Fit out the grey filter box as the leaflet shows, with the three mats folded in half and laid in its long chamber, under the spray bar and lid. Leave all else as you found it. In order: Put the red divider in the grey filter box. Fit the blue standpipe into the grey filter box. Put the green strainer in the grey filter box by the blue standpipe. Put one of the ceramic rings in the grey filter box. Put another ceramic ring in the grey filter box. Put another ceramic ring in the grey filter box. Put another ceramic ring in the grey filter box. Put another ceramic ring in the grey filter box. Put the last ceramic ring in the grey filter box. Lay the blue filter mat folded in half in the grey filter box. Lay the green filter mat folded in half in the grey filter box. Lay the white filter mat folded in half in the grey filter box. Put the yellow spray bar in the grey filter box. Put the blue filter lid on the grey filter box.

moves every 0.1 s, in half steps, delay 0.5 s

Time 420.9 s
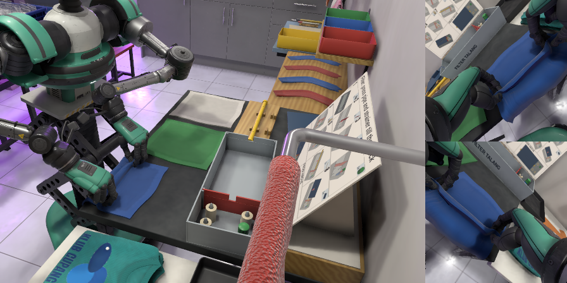C534 R433662412500600500599500487003t516539622i524557625m506556624r490543556l478542551e331581411 L447663456501600499413501549002t516463623i523445625m507446625r490457556l478458551e475615538

R500480500 L500480500
R500472498 L500474500
R500474498 L500474500
R500484500
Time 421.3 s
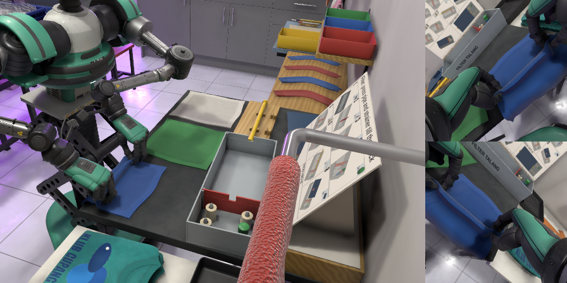C534 R433660412500600500599500487003t516539622i524557625m506556624r490543556l478542551e331580411 L447661456501600499413501550002t516463623i523445625m507446625r490457556l478458551e475614538

hold
L500500500
hold
hold
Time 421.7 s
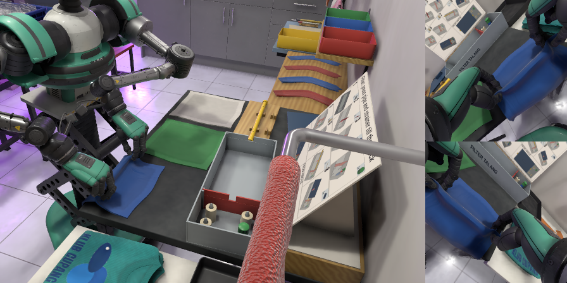C534 R433656412500600500599500487003t516539622i524557625m506556624r490543556l478542551e330579412 L447656456501600499413501550002t516463623i523445625m507446625r490457556l478458551e475613537

hold
hold
R502486500 L502486500
R504470498 L504470500
